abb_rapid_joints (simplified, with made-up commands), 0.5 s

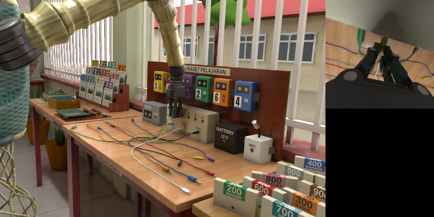R joints 121 15 19 84 -34 -45 38, 858 -221 119, 0 1 -100, -25 -97 -1, 13. Torso joints 690. Base. Camera -325 -1123 425, 76 63 -18, 64 -76 3
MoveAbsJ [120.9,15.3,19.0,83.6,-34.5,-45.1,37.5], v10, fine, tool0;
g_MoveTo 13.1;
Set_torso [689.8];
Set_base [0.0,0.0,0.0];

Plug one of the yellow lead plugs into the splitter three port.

MoveAbsJ [120.0,15.2,19.2,81.4,-34.1,-45.9,36.6], v20, fine, tool0;
g_MoveTo 0.0;
